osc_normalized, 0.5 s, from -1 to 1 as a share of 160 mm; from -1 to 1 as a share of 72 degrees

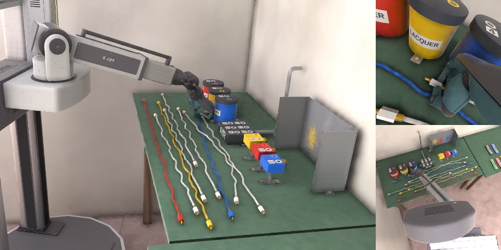R 572 415 797, -20 21 -96, 94 30 -13, 0, tips 18 34 104, 19 59 104, 6 36 86, -8 31 78, -18 32 70. Base. Camera 701 -1433 1518, -10 92 -38, 99 13 5

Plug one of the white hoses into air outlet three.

[-0.004, -0.001, 0.056, 0.000, 0.000, 0.000, 1.00, 0.006, 0.018, -0.010, 0.005, -0.017, -0.008, 0.007, -0.013, -0.034, 0.001, -0.005, -0.026, 0.009, -0.014, -0.040, 0.000, 0.000, 0.000]
